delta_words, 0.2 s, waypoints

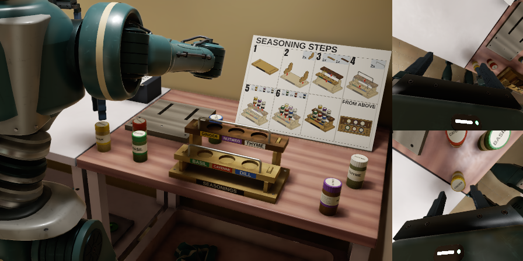R -262 505 1119, -1 100 0, 42 0 -91, 58. L -397 327 1284, 0 100 0, 99 0 -16, 110. Base. Camera 1446, 1 45 89, 100 -2 0

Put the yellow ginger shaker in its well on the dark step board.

R right 6 down 28 near 1 tipaway 0 L right 0 B499500500
